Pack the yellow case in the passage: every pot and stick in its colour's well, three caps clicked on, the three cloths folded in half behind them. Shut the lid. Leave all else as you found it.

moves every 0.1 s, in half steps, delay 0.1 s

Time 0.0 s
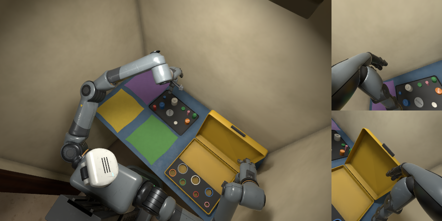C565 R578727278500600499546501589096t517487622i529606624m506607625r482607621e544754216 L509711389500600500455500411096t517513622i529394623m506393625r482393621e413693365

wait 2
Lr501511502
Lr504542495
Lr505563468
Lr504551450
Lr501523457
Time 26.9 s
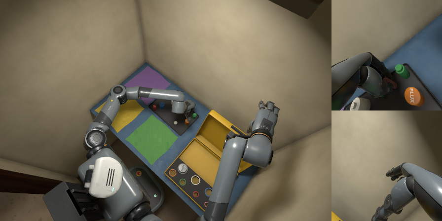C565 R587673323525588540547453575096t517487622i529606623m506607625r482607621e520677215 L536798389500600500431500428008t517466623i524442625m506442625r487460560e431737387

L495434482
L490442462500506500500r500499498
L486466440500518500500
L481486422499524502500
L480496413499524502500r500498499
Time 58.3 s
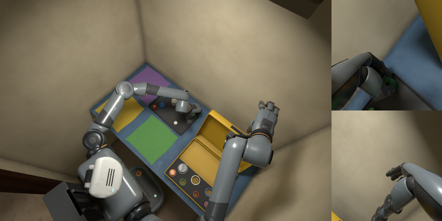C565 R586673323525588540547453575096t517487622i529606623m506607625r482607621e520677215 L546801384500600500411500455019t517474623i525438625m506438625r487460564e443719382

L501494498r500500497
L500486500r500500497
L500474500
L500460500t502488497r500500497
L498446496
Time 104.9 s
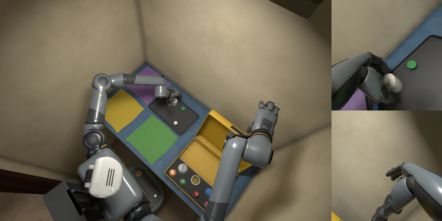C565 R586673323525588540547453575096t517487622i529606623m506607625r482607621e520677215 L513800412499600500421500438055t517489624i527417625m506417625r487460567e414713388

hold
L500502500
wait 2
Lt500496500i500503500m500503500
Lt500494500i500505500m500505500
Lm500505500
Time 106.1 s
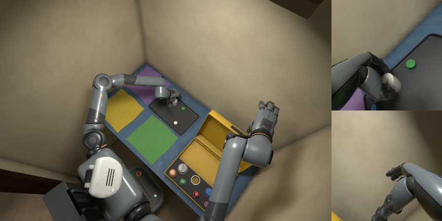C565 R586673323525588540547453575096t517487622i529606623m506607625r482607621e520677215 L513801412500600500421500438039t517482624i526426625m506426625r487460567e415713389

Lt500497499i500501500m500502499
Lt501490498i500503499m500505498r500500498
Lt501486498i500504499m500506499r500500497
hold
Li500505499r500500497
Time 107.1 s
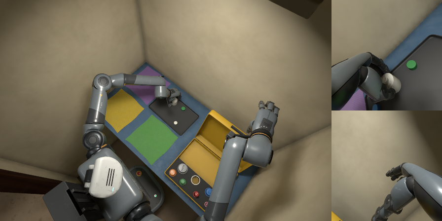C565 R586673323525588540547453575096t517487622i529606623m506607625r482607621e520677215 L513799412499600500421500438036t517480623i526427625m506428625r487460561e414712388

L501438490
L501434477500502500500t501487498i500506499m500507498r500499498
L504448450500510500500t501485497m500508498
L502474428500516500500t501484497i499507499r500499499
L504492413500520500500r500498499
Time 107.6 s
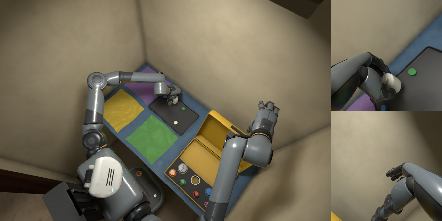C565 R586673323525588540547453575096t517487622i529606623m506607625r482607621e520677215 L513784404500600500419500442036t517480623i526428625m506428625r487459557e409707387

L504498410500520500500e504486495
L505500409499520502500
L504500408499518502500t501487498i500506499
L503500409500518500500t501488498i500505499m500507498
L505498409498518499500t501489498m500506498
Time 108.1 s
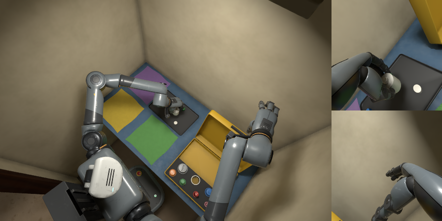C565 R586673323525588540547453575096t517487622i529606623m506607625r482607621e520677215 L514784380500600500410500457036t516480623i526428625m506428625r486457556e411704386

L507498407497520500500
L505500409499520502500
L507500410500520500500e532488494
L510498410500520500500e540486490
L511498409500520500500
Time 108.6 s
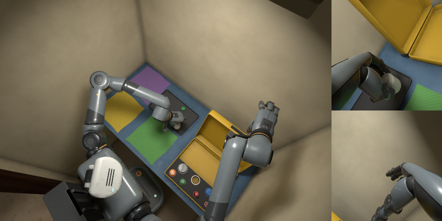C565 R586673323525588540547453575096t517487622i529606623m506607625r482607621e520677215 L516784359500600500404500472036t516480623i526428625m506428625r486457556e417702385

L513500410498520499500
L516500413498520499500
L518500412499520502500
L521498412500522500500
L524498412500522500500
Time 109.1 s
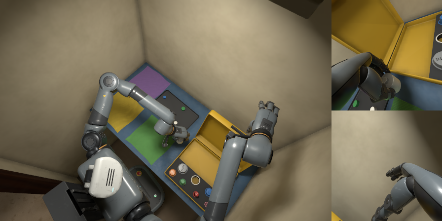C565 R586673323525588540547453575096t517487622i529606623m506607625r482607621e520677215 L520784332499600500400499493036t516480623i526428625m506428625r486457556e434701381

L527498415500522500500e565500472
L528500413498522499500e563498468
L533500414498524499500t502487498i500506499m500507499
L533500417498524499500t502485497m500508498
L534498418498524499500t502484497i499507499
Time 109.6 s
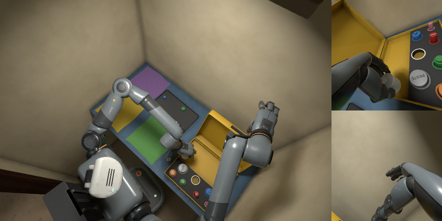C565 R586673323525588540547453575096t517487622i529606623m506607625r482607621e520677215 L529784309500600500401500514036t517480623i526428625m506428625r486457556e451702373

L534498418500522500500
L536500417500524500500t501487498i500506499m500507498
L536502417498524499500t501485497i499507498m500508497
L533506426498522499500t502484497
L527512439498520499500
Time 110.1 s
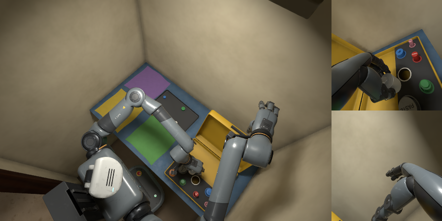C565 R586673323525588540547453575096t517487622i529606623m506607625r482607621e520677215 L538784287499600500407499535035t517480623i526428624m506428625r486457556e465708361

L517526459m500508498
L507538480
L502536494
L500524500t501487497i500506499m500507498
L499512502t500489498i500505499m500506498
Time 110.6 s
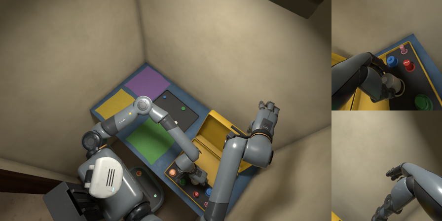C565 R586673323525588540547453575096t517487622i529606623m506607625r482607621e520677215 L542792279500600500409500542035t517480624i526428624m506428625r486457556e470714357

hold
L500500500
hold
hold
L500502500501502498500
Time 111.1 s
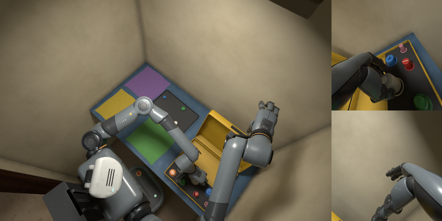C565 R586673323525588540547453575096t517487622i529606623m506607625r482607621e520677215 L541793279500600499409500542036t516480623i526428624m506428624r486457556e470714357

L500504500
L502508501501500498500
L502510501
L500514500
L500516500
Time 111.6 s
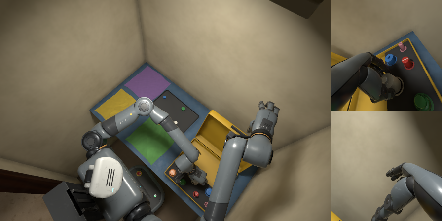C565 R586673323525588540547453575096t517487622i529606623m506607625r482607621e520677215 L542796279501600500409501542036t516480623i526428624m506428624r486457556e471715356

L500516500
L498516499
L498514499
L500512500
L502510501
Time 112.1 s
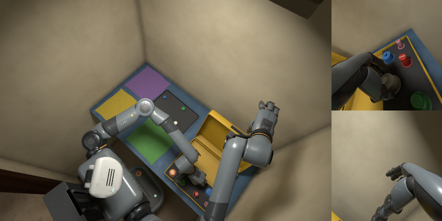C565 R586673323525588540547453575096t517487622i529606623m506607625r482607621e520677215 L542800279501600500409501542036t516480623i526428624m506428624r486457556e472717356

L500506500
L500502500
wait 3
Lt501494500i500503500m500503500
Lt499500500i500501500m500501500
Lt500501500i500499500m500499500
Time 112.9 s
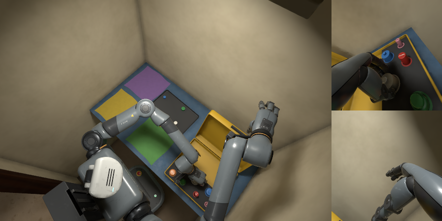C565 R586673323525588540547453575096t517487622i529606623m506607625r482607621e520677215 L542801279501600500409501542036t516481624i526428624m506428625r486457556e472717355

Lt500501500i500498500m500498500
Lt500501500i500497500m500497500
Lt500502500i500497500m500497500
Lt500504500i500495500m500495500r500502504
Lt501504500r500503506
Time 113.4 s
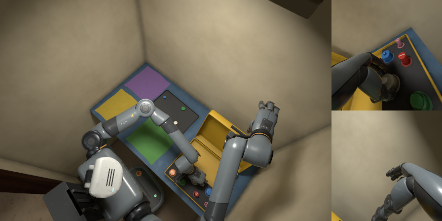C565 R586673323525588540547453575096t517487622i529606623m506607625r482607621e520677215 L542801279501600500409501542042t516483624i526424625m506424625r486457556e472717355

Lr500502507
Lr500501506
Li500499500r500500504
Lr500500503
hold
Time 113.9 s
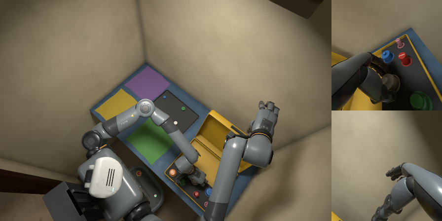C565 R586673323525588540547453575096t517487622i529606623m506607625r482607621e520677215 L542801279501600500409501542050t517487624i527420625m506420625r487460566e472717355

hold
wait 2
L500496500
L500490500
L500480500
L499472502
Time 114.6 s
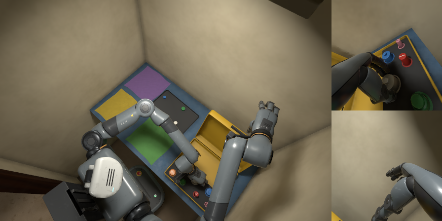C565 R586673323525588540547453575096t517487622i529606623m506607625r482607621e520677215 L542799279501600500409501542050t517487624i527420625m506420625r487460567e472717356

L499466502
L500462500
L498466499
L500476500
L500486500
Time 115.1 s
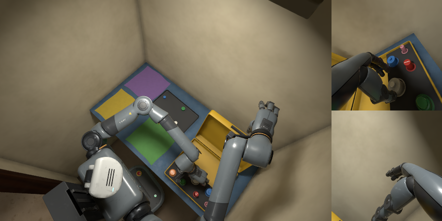C565 R586673323525588540547453575096t517487622i529606623m506607625r482607621e520677215 L542790279501600500409501542050t517487624i527420625m506420625r487460567e470713357

hold
hold
hold
L496500507500498500500t500495500i500505500m500506500
L491500516500496500500
L484498531500492500500t500495500i500505500e484480515
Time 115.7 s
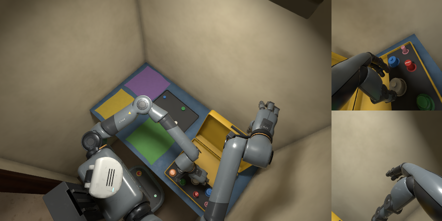C565 R587673323525588540547453575096t517487622i529606623m506607625r482607621e520677215 L541789280501600500409501541045t517485624i526423625m506423625r487460567e469712357

L477496544500490500500t500498499i500501500m500501499
L471494557500486500500t500493499i500503500m500504499r500500499
L466494566502484501500t500499500i500501500m500501500r500500501
L462496573502482501500t500495500i500503500m500503500r500500499
L461496578500480500500t500502500i500499500m500498500r500500501
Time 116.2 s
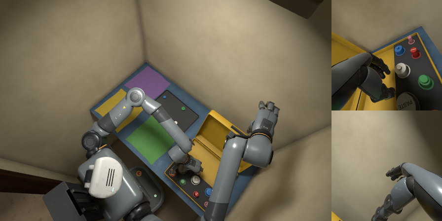C565 R586673323525588540547453575096t517487622i529606623m506607625r482607621e520677215 L533788296501600501404501529034t517479623i526427625m506428624r487460567e459706368

L458496581500480500500i500499500
L458496581500480503500i500499500
L463498582500480503500
L467500583502480501500
L471504581500478500500
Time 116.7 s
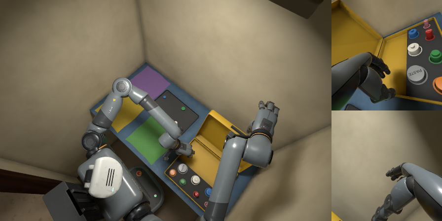C565 R586673323525588540547453575096t517487622i529606623m506607625r482607621e520677215 L523787318501600501400501510037t517480623i526426625m506426624r487460567e441703379

L473506583500476500500
L474508584502476501500e443494519
L479512585500474503500e450496515
L483514586499472502500
L487518587500472500500
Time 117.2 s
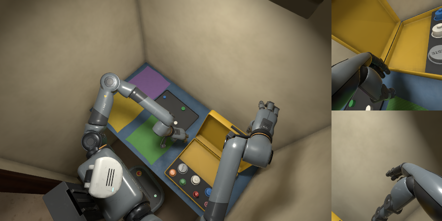C565 R586673323525588540547453575096t517487622i529606623m506607625r482607621e520677215 L517790339500600500401500489037t517480623i526426625m506426624r487460567e429702383

L491520586502472501500
L493522584502472501500
L496522584500474500500
L495520578500476500500
L494516567500478500500
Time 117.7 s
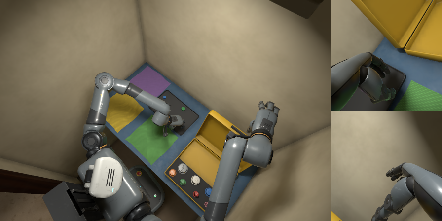C565 R586673323525588540547453575096t517487622i529606623m506607625r482607621e520677215 L515795362500600500406500465037t517480623i526426625m506426624r487460567e420706386

L496514553500482500500
L497510537500488500500
L499506523502492501500
L499502510
hold
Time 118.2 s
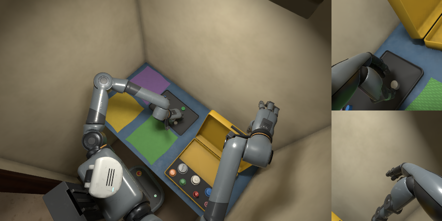C565 R586673323525588540547453575096t517487622i529606623m506607625r482607621e520677215 L514798372500600500412499453037t517480623i526426625m506426624r487460567e418708387

hold
hold
L500504500t500499500r500500499
L501508498t500494500i500503500m500503500r500500498
L501514498t500499500i500501500m500501500r500500499e508500499
L501520498t500494499i500503499m500503499r500500499e511502499
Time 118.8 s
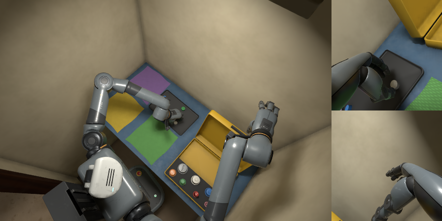C565 R586673323525588540547453575096t517487622i529606623m506607625r482607621e520677215 L514799372499600500412499453033t517477623i526428625m506428624r487460566e418708387

L501524498t500502500i500499500m500499500r500500501
L501526498t500496500i500502500m500502500r500500501
L500524500t500493499i500504500m500504500r500500497
L500522500t501490498i500505499m500505499r500500497
L500516500t500504501i500498501m500498501r500500501
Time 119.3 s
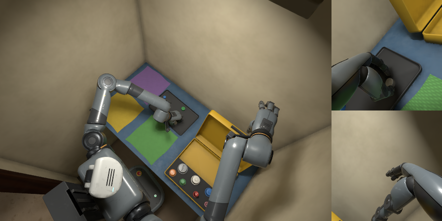C565 R586673323525588540547453575096t517487622i529606623m506607625r482607621e520677215 L514806372499600500412499453024t517472622i526431624m506431624r487460565e421710387

L500510500i500496501
L498506499m500497501
Li500499500
L500500500
Lt500501500
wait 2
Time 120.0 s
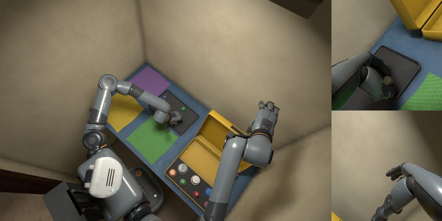C565 R586673323525588540547453575096t517487622i529606623m506607625r482607621e520677215 L514808372499600500412500453032t517478624i526428625m506429625r487460567e422712387

Lt500495500i499506500m500505500
hold
Lt500495500i499506500m500506500
Lt500496500i499506500m500506500
Lt500496500i499506500m500506500
Lt500498500i499506500m500506500
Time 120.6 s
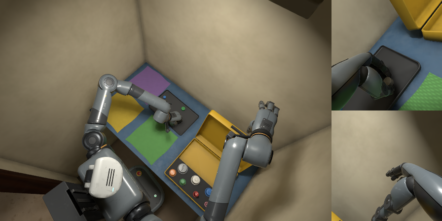C565 R586673323525588540547453575096t517487622i529606623m506607625r482607621e520677215 L514808372499600500412500453019t517472624i525436625m506436625r487460567e422712387

Lt500494498i500504498m500503498
Lt502481494i499508497m500507496r500500498
Lt503470489i499512495m500511494r500500497
Lt503469488i499514495m500513494
Li499516494m500514493r500500497
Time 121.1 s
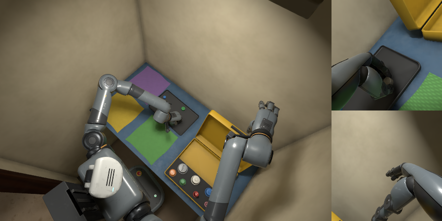C565 R586673323525588540547453575096t517487622i529606623m506607625r482607621e520677215 L514808372499600500412500453014t517470623i525439625m506438624r487460564e422712387

L500496500r500500497
L500488500t504471488r500500497
L500474500r500500497
L498460499
L499450492r500499497
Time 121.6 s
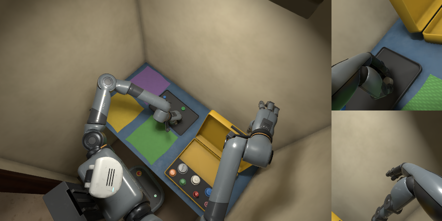C565 R586673323525588540547453575096t517487622i529606623m506607625r482607621e520677215 L514804372500600500412500453014t517469623i525439625m506438624r487460560e421711387

L503442479500502500500
L506448460500508500500
L509466438500518500500r500499499
L512482423500522500500e525486493
L512488417500522500500e532486491
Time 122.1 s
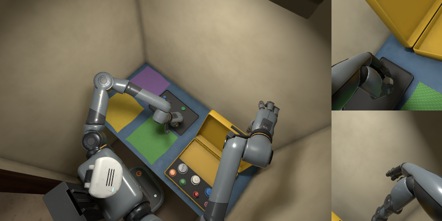C565 R586673323525588540547453575096t517487622i529606623m506607625r482607621e520677215 L516792360500600500407500463014t517469623i525439625m506438624r487458557e421705385

L511488414500522500500e535490491
L511490414498522499500e539494489
L511490414498522499500
L514490417500522500500
L517492417499522502500
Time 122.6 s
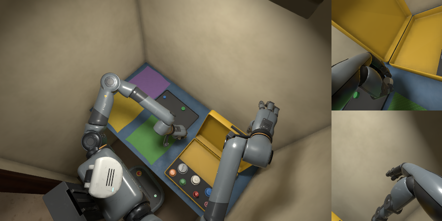C565 R586673323525588540547453575096t517487622i529606623m506607625r482607621e520677215 L519789337500600500402500482014t517469623i525439625m506438624r487458557e432702382

L520494417499522502500
L523494419500522500500
L526494419498522499500
L527494417498522499500
L529496419500522500500
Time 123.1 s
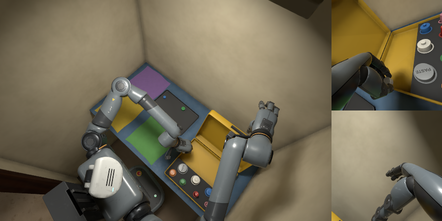C565 R586673323525588540547453575096t517487622i529606623m506607625r482607621e520677215 L526788315500600500400500503014t517469623i525439625m506438624r487458557e447703376

L532498421500522500500e556500461
L535498421498522499500e555506458
L536498420498522499500
L536500423498520499500
L535500424498520499500
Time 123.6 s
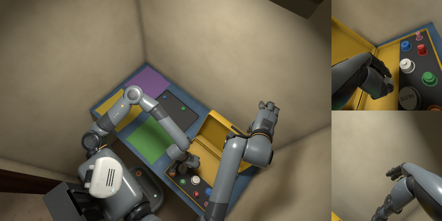C565 R586673323525588540547453575096t517487622i529606623m506607625r482607621e520677215 L535787293499600500403499523014t517469623i525439625m506438624r487458557e462706365

L534500428500520497500
L527504439500518497500
L519514458500512500500
L511518475500506500500
L505520491498502499500
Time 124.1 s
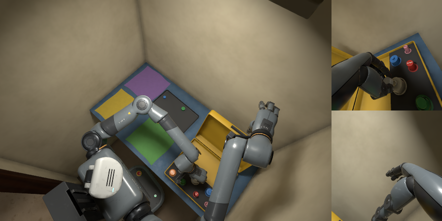C565 R587673323525588540547453575096t517487622i529606623m506607625r482607621e520677215 L542789280499600500406499535014t517469623i525439625m506438624r487458557e469710357

L501514498
L499506502
hold
hold
L500500500
hold
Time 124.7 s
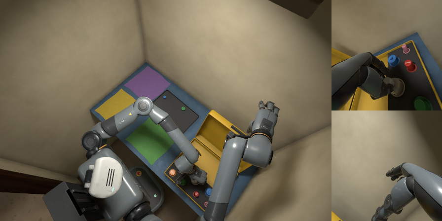C565 R586673323525588540547453575096t517487622i529606623m506607625r482607621e520677215 L542792279500600500407500536014t517469623i525439625m506438624r487458557e471712356

L500502500
L500504500503500500500
L500506500
L500506500503500500500
L500508500503500500500
L500508500503500500500
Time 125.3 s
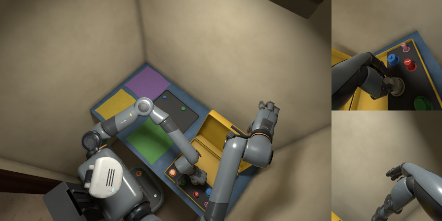C565 R586673323525588540547453575096t517487622i529606623m506607625r482607621e520677215 L542793279500600502407499536014t517469623i525439625m506438624r487458557e471712355

L498506499
L498506499
L500508500
L500508500
L500508500
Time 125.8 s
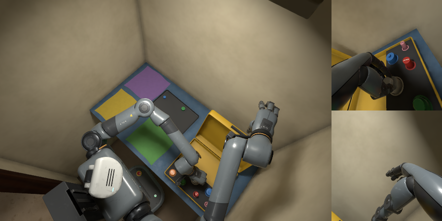C565 R586673323525588540547453575096t517487622i529606623m506607625r482607621e520677215 L542795279500600503407499536014t517469623i525439625m506438624r487458557e472713354

L500506500
L500504500
hold
hold
L500502500
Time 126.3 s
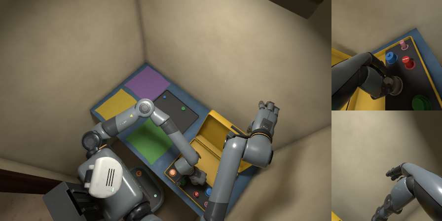C565 R586673323525588540547453575096t517487622i529606623m506607625r482607621e520677215 L542796279500600503407499536014t517469623i525439625m506438624r487458557e472713354

L500504500
L500506500
L500506500
L500508500
L500512500
hold
L499512502
hold
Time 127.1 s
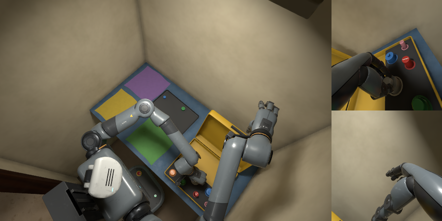C565 R586672323525588540547453575096t517487622i529606623m506607625r482607621e520677215 L542797279501600502407500536014t517470623i525439624m506438624r487458557e472714354

hold
hold
L499514502
hold
L499516502
L499518502
L499520502t505470488m500513495r500499499
hold
Lt504470488m500514494
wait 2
L499518502
L499516502
